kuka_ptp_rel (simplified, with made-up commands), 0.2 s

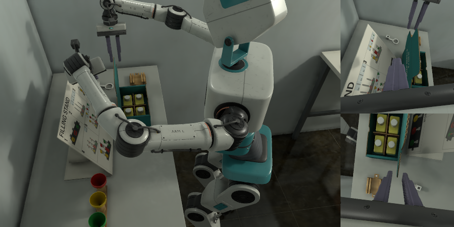R joints 100 20 -85 33 -78 104 -93, 610 -223 214, -9 22 -97, 94 34 0, 26. L joints 105 31 -86 72 -58 68 -12, 591 34 309, 19 -67 -72, -82 -51 26, 0. Torso joints 319. Base. Camera 101 872 1041, 15 -68 -71, -98 -22 0

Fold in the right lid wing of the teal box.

R: PTP_REL {A1 -0.18, A2 0.06, A3 -0.03, A4 0.23, A5 -0.05, A6 -0.19, A7 0.10}
R: GRIP(20.3)
L: PTP_REL {A1 3.12, A2 -8.35, A3 -3.92, A4 -1.74, A5 -5.52, A6 -1.28, A7 8.63}
